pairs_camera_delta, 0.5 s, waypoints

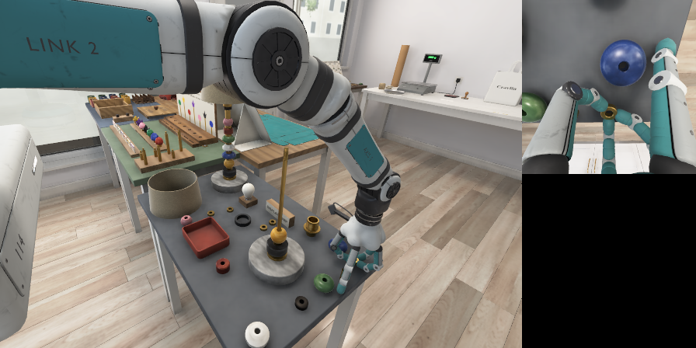R 252 239 666, -4 88 48, 96 17 -24, 17, tips 0 -16 131, 99 -32 141, 10 13 132, -10 14 132, -102 -33 138. Base. Camera 528, 4 -88 -48

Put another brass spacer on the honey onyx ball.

position x=-28 y=-99 z=-40 rotation rx=-0.4 ry=+2.6 rz=+1.4 grip=-15 thumb thumb_x=+0 thumb_y=+9 thumb_z=-6 index index_x=+1 index_y=+0 index_z=-1 middle middle_x=-5 middle_y=-7 middle_z=-5 ring ring_x=+6 ring_y=-7 ring_z=-6 little little_x=+8 little_y=+2 little_z=+5
